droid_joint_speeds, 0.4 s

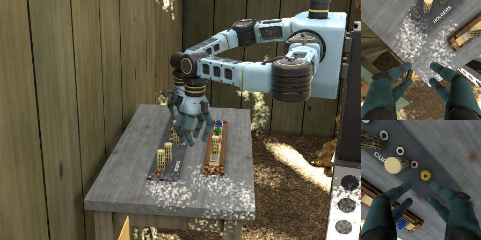R joints 81 17 -101 71 -93 75 -92, 529 -69 68, -1 0 -100, 83 -55 -1, 36, tips 18 -26 131, 19 26 131, -19 25 131, -19 -25 131. L joints 89 96 -92 127 -92 87 -88, 348 379 179, 0 0 -100, -49 -87 0, 34, tips 19 25 131, 19 -25 131, -19 -25 131, -19 25 131. Torso joints 790. Base. Camera -30 1675 734, 29 -89 -35, -95 -31 1

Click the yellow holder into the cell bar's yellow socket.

[-0.05, -0.05, 0.00, -0.13, 0.00, -0.03, -0.13, 0.68, 0.000, 0.000, 0.000, 0.000, 0.000, 0.000, 0.000, 0.000, 0.000, 0.000, 0.000, 0.000, 0.00, 0.00, 0.00, 0.00, 0.00, 0.00, 0.00, 0.69, 0.000, 0.000, 0.000, 0.000, 0.000, 0.000, 0.000, 0.000, 0.000, 0.000, 0.000, 0.000, 0.000, 0.000, 0.000, 0.000]
